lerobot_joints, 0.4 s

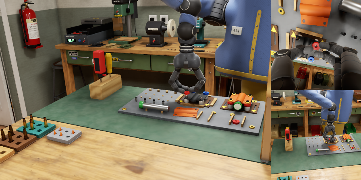R joints 120 20 -116 123 -62 16 -114, 595 -3 62, 0 0 -100, 57 -82 0, 7, tips 0 -19 158, 15 18 161, -15 5 159. Torso joints 634. Camera 1516 794 515, -59 -74 -34, -77 64 -6
{"j1.pos": 120.3, "j2.pos": 19.8, "j3.pos": -115.8, "j4.pos": 123.0, "j5.pos": -62.4, "j6.pos": 15.8, "j7.pos": -113.9, "grip.pos": 5, "thumb_x.pos": 0.0, "thumb_y.pos": -18.6, "thumb_z.pos": 158.4, "index_x.pos": 15.2, "index_y.pos": 17.9, "index_z.pos": 160.6, "middle_x.pos": -15.2, "middle_y.pos": 4.7, "middle_z.pos": 158.6, "t1.pos": 634.4}

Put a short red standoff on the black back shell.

{"j1.pos": 119.4, "j2.pos": 19.6, "j3.pos": -116.2, "j4.pos": 122.8, "j5.pos": -62.2, "j6.pos": 15.0, "j7.pos": -113.6, "grip.pos": 0, "thumb_x.pos": 0.0, "thumb_y.pos": -15.5, "thumb_z.pos": 156.7, "index_x.pos": 15.2, "index_y.pos": 12.6, "index_z.pos": 158.4, "middle_x.pos": -15.2, "middle_y.pos": 4.6, "middle_z.pos": 158.6, "t1.pos": 634.4}
